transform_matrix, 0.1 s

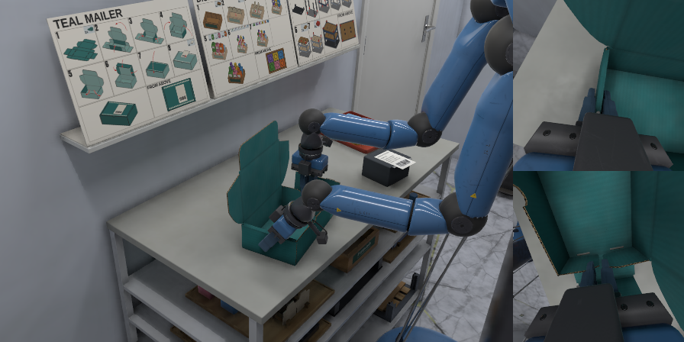R 492 -62 76, 0 0 -100, 98 -20 0, 14. L 549 172 41, 57 -9 -82, -20 -98 -4, 15. Base. Camera 259 1201 840, 26 -84 -48, -95 -30 0
right matrix: 0.201 0.980 -0.001 0.492 0.980 -0.201 0.001 -0.062 0.001 -0.002 -1.000 0.076; gripper: 0.014
left matrix: 0.795 -0.203 0.572 0.549 -0.187 -0.978 -0.088 0.172 0.577 -0.037 -0.816 0.041; gripper: 0.015
base: 0.000 0.000 0.000

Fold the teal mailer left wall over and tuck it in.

right matrix: 0.202 0.979 0.001 0.493 0.979 -0.202 0.001 -0.063 0.001 0.001 -1.000 0.073
left matrix: 0.795 -0.194 0.575 0.549 -0.191 -0.979 -0.067 0.173 0.576 -0.056 -0.815 0.037; gripper: 0.008
